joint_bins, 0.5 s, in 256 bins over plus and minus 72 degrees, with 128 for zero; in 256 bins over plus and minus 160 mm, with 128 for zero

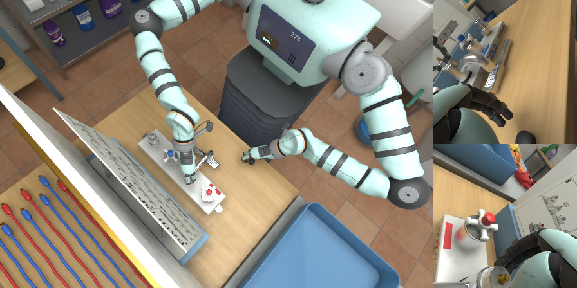R joints 82 31 -80 88 75 -55 48, 513 65 109, 0 0 -100, 64 77 0, 24, tips 13 21 104, 20 56 105, 5 58 106. L joints 45 73 -82 143 29 -62 81, 300 170 38, 0 0 -100, -79 62 0, 42, tips 13 -12 104, 20 -66 105, 5 -67 105. Torso joints 250. Base. Camera 653 234 881, -32 -21 -92, -71 70 9

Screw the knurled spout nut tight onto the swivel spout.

131 113 127 128 118 70 232 27 128 125 131 128 130 129 128 128 129 128 128 128 128 128 128 128 134 128 128 128 128 128 128 128 128 128 128 128 128 128
